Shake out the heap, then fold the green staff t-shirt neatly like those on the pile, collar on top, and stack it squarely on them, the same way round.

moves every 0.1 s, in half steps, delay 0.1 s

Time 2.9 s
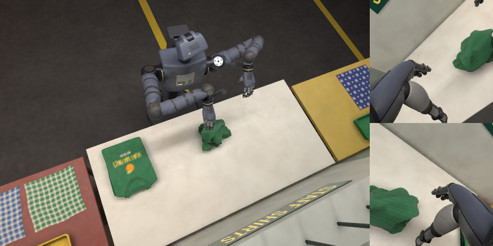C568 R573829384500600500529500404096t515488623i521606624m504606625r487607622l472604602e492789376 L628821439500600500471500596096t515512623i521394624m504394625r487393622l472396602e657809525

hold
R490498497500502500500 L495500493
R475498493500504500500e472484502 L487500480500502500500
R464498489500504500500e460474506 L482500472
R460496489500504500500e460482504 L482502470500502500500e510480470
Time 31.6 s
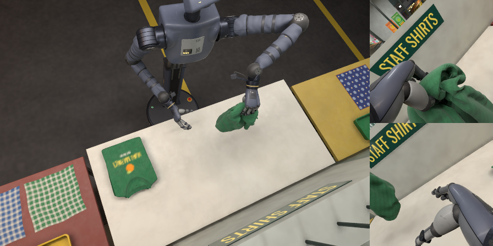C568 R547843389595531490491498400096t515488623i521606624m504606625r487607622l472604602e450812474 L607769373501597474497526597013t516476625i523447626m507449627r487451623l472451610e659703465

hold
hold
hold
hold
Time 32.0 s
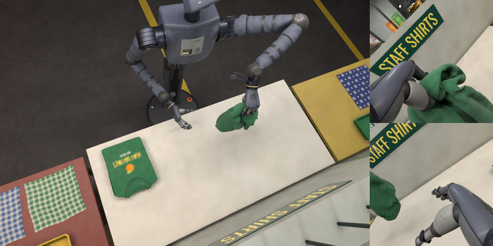C568 R547843389595531491491498400096t515488623i521606624m504606625r487607622l472604602e449812473 L607770373501597475497525597013t516476625i523447626m507449627r487451623l472451610e659703465

hold
hold
hold
hold
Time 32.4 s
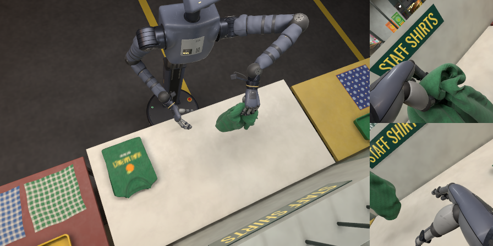C568 R547843389595531491491498400096t515488623i521606624m504606625r487607622l472604602e449812473 L607770373501597475497525597013t516476625i523447626m507449627r487451623l472451610e659703465

hold
hold
hold
hold
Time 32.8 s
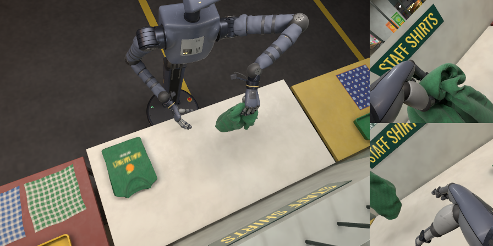C568 R547843389595531491491498400096t515488623i521606624m504606625r487607622l472604602e449812473 L607770373501597475497525597013t516476625i523447626m507449627r487451623l472451610e659703465

hold
R523490491500498498500
R548482481502498498500
R557482478502498498500e562522493
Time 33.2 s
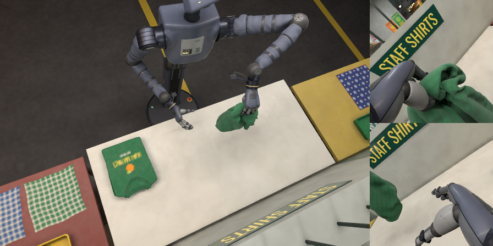C568 R553840387595530492492499400096t515488623i521606624m504606625r487607622l472604602e454814472 L607769373501597475497525597013t516476625i523447626m507449627r487451623l472451610e659703465

R556488482502496498500e557518490
R556490484500496498500e552514485
R554490484500498498500
R553494487502498498500
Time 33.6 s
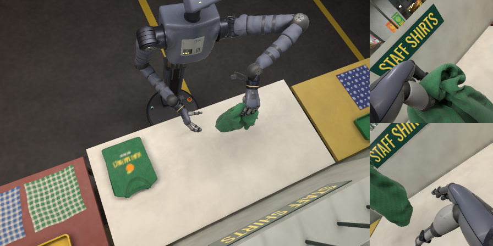C568 R565838383596528494494499400096t515488623i521606624m504606625r487607622l472604602e466817469 L607770373501597475497525597013t516476625i523447626m507449627r487451623l472451610e659703465

R553496489501496496500
R555496490
R555498490502498498500
R554502494
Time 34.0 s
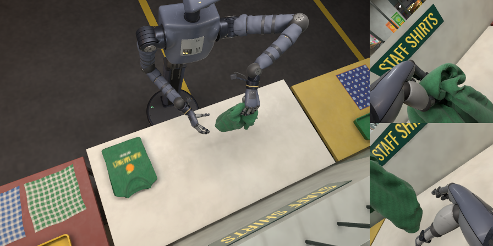C568 R578838380597526497497500400096t515488623i521606624m504606625r487607622l472604602e477819464 L607770373501597475497525597013t516476625i523447626m507449627r487451623l472451610e659703465

R554504496e542504482
R554508496
R554512498
R555516500
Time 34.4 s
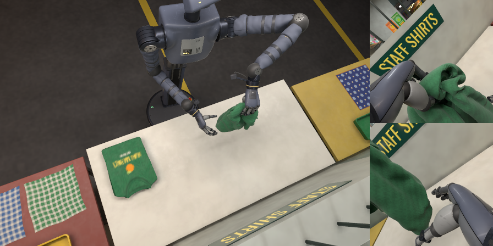C568 R591840380597526497497500400096t515488623i521606624m504606625r487607622l472604602e487819461 L607769373501597475497526597013t516476625i523447626m507449627r487451623l472451610e659703465

R543516502
R520508501
R504502501
hold
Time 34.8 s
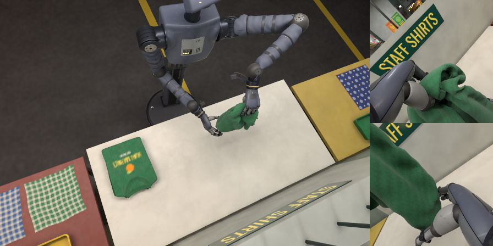C568 R595842380597526497497500400096t515488623i521606624m504606625r487607622l472604602e492819459 L608770373501597475497525597013t516476625i523447626m507449627r487451623l472451610e659703465

hold
hold
hold
hold
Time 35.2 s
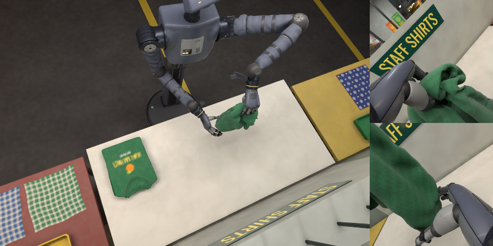C568 R595842380597526497496500400096t515488623i521606624m504606625r487607622l472604602e492819460 L607770373501597475497525597013t516476625i523447626m507449627r487451623l472451610e659703465

hold
hold
hold
hold
hold
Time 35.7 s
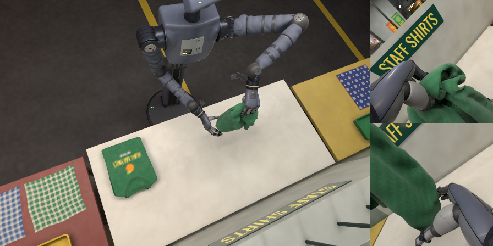C568 R595842380597526497496500400096t515488623i521606624m504606625r487607622l472604602e492819460 L607770373501597475497525597013t516476625i523447626m507449627r487451623l472451610e659703465

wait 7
Rt500503501i500497501m500497500r500497500l500498501
Rt500505501i500495501m500495500r500495500l500497502
Rm500495500r500495500
Rt500505500i500494500m500495500r500495500
Rt500506500i500495500m500495500r500495500l500497502
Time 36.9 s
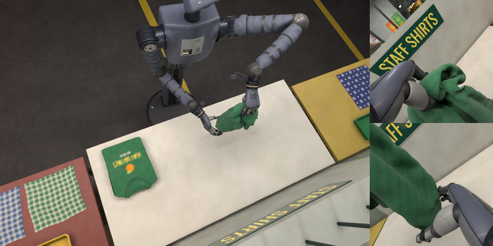C568 R595842380597526497496500400092t515493624i521600625m504601625r488601622l472602604e492819460 L607770373501597475497525597013t516476625i523447626m507449627r487451623l472451610e659703465

Rt500506500i500495500m500495500r500495500l500496502
Rt500506500i500495500m500495500r500495500
Rt500506500i500495500m500495500r500495500
Rt500506500i500495500m500495500r500495500l500498501
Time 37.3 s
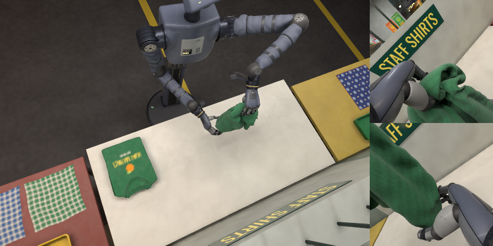C568 R595842380597526497496500400076t515502624i521592625m504594625r488594622l472598606e492819460 L607770373501597475497525597013t516476625i523447626m507449627r487451623l472451610e659703465

Rt500506500i500495500m500495500r500495500
Rt500506500i500495500m500495500r500495500l501498501
Rt500506500i500495500m500495500r500495500l501497501
Rt500505500i500495500m500495500r500495500l501496502
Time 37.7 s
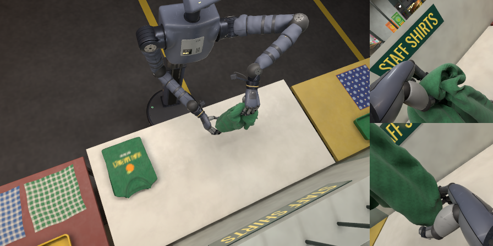C568 R595842380597526497496500400064t515508624i521587625m504589625r488588622l472595607e492819460 L607770373501597475497525597013t516476625i523447626m507449627r487451623l472451610e659703465

Rt500505500i500495500m500495500r500495500
Rt500505500i500495500m500495500r500495500l500494502
Ri500495500m500495500r500495500
Rt500504500i500495500m500495500r500495500l499496500
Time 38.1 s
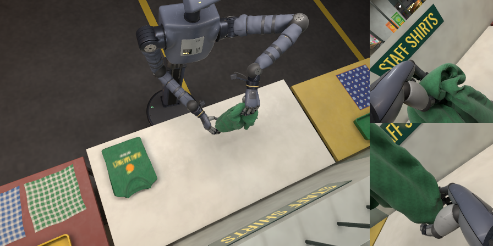C568 R595842380597526497496500400053t515514624i521581625m504583625r488582622l473587610e492819460 L607770373501597475497525597013t516476625i523447626m507449627r487451623l472451610e659703465

Rt500503500i500495500m500495500r500495500l499499499
Rt500503500i500495500m500495500r500495500l499501499
Rt500503500i500495500m500495500r500495500l499502498
Rt500503500i500495500m500495500r500495500
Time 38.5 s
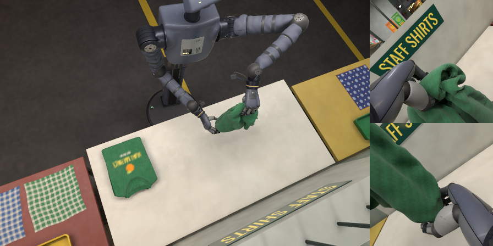C568 R595842380597526497496500400043t515517624i521574625m504576625r488576622l473583611e492819460 L607770373501597475497525597013t516476625i523447626m507449627r487451623l472451610e659703465

Rt500503500i500495500m500495500r500495500
Rt500504500i500495500m500495500r500495500l500498499
Ri500495500m500495500r500495500l500494500
Rt500504500i500495500m500495500r500495500l500494500
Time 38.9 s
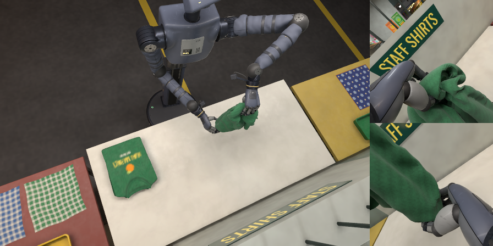C568 R595842380597526497496500400033t515521624i521568625m504570625r488570622l472582609e492819460 L607770373501597475497525597013t516476625i523447626m507449627r487451623l472451610e659703465

Rt500504500i500495500m500495500r500495500l500494500
Ri500495500m500495500r500495500l500494500
Rt500504500i500495500m500495500r500495500l500494500
Rt500504500i500495500m500495500r500495500l500494500
